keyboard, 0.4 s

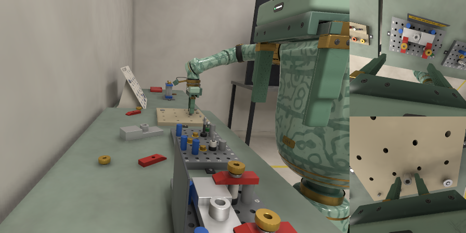R 95 243 1066, 0 100 0, -10 0 100, 36. L 137 45 269, 0 100 1, -10 -1 100, 110. Base. Camera 269, 1 25 97, 100 -6 0

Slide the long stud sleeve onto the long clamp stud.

R> x36
